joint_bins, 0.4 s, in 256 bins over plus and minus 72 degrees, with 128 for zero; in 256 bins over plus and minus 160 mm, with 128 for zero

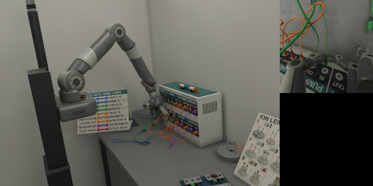R joints -15 48 -3 106 -50 33 -53, 600 22 76, 12 -33 -93, -6 94 -34, 0, tips 0 -14 158, 30 97 175, 0 10 161, -30 104 173. Torso joints 960. Base. Camera -117 -1414 689, 36 90 -25, 91 -39 -11

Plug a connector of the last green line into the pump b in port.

121 126 120 135 123 116 142 0 128 128 128 128 128 128 128 128 128 128 128 128 128 128 128 128
